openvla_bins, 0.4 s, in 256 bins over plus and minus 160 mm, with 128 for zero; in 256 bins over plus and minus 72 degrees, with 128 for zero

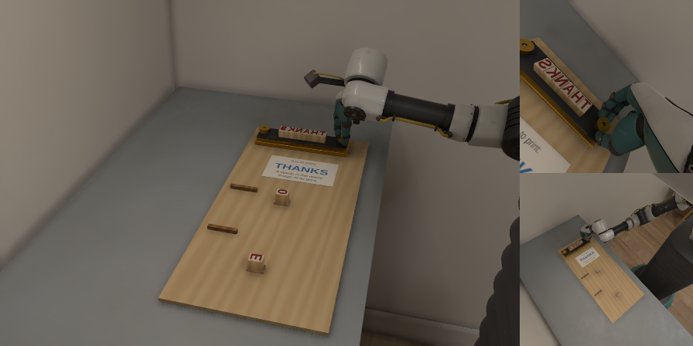R 186 -84 1280, -2 85 53, 1 -53 85, 19, tips 14 29 124, 24 63 125, 7 63 125, -10 40 63, -21 40 57. Base. Camera 654, 1 -85 -53

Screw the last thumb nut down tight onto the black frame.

127 128 128 128 195 171 10 128 128 128 128 128 128 128 128 128 128 128 125 128 129 126 128 128 128
